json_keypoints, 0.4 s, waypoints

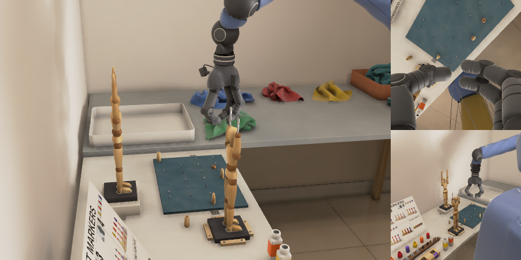R 704 -158 230, 0 1 -100, -48 -88 -1, 13, tips 0 -18 158, 15 17 160, -15 17 160. Camera 471 1027 709, 23 -89 -39, -97 -26 2
{"arm": {"points": [703.7, -159.1, 349.8, 711.6, -143.7, 229.9, 695.9, -172.4, 229.7], "thumb": [0.0, -18.5, 158.3], "index": [15.2, 17.0, 159.7], "middle": [-15.2, 16.6, 159.8]}}

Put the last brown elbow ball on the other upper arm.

{"arm": {"points": [739.9, -250.8, 236.0, 745.9, -235.0, 116.1, 735.5, -266.0, 116.0], "thumb": [0.0, -18.6, 158.3], "index": [15.2, 17.3, 159.8], "middle": [-15.2, 16.1, 159.4]}}
